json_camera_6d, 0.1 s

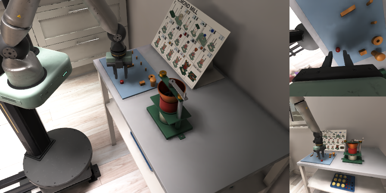R -110 -97 1161, 1 71 70, 100 -5 3, 34. Camera 806, -1 -71 -71
{"arm": {"position": [-0.110, -0.097, 1.161], "rotation": [-0.058, -0.703, 0.709, 0.998, -0.050, 0.032], "gripper": 0.034}}

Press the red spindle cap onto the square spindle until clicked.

{"arm": {"position": [-0.109, -0.088, 1.169], "rotation": [-0.058, -0.703, 0.709, 0.998, -0.050, 0.033], "gripper": 0.034}}
